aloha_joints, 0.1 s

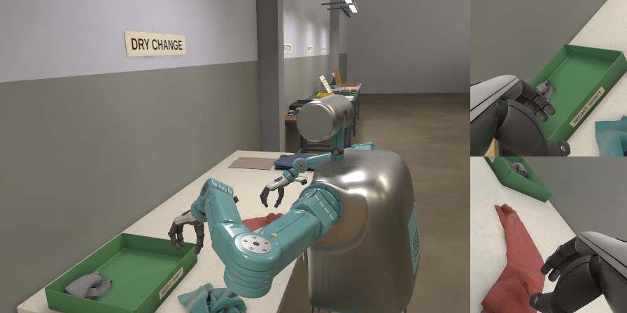R joints 34 84 -38 114 93 -32 -18, 479 -333 883, 16 12 -98, 77 61 20, 30, tips 15 24 124, 21 70 125, 4 70 125. L joints 58 94 -34 141 71 -69 53, 418 337 1021, 8 -1 -100, -100 0 -8, 43, tips 15 -18 124, 21 -75 125, 4 -76 126. Torso joints 249. Base. Camera -203 1063 1539, 51 -82 -26, -86 -51 -5
[1.013, 1.643, -0.590, 2.459, 1.232, -1.210, 0.925, 0.45, 0.015, -0.018, 0.124, 0.021, -0.075, 0.125, 0.004, -0.076, 0.126, 0.587, 1.460, -0.657, 1.995, 1.615, -0.563, -0.318, 0.32, 0.015, 0.024, 0.124, 0.021, 0.070, 0.125, 0.004, 0.070, 0.125, 0.249, 0.000, 0.000, 0.000]

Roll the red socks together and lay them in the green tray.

[1.013, 1.643, -0.590, 2.459, 1.232, -1.210, 0.925, 0.45, 0.015, -0.018, 0.124, 0.021, -0.075, 0.125, 0.004, -0.075, 0.125, 0.558, 1.508, -0.671, 2.013, 1.621, -0.545, -0.314, 0.51, 0.015, 0.015, 0.124, 0.021, 0.079, 0.125, 0.004, 0.079, 0.125, 0.249, 0.000, 0.000, 0.000]
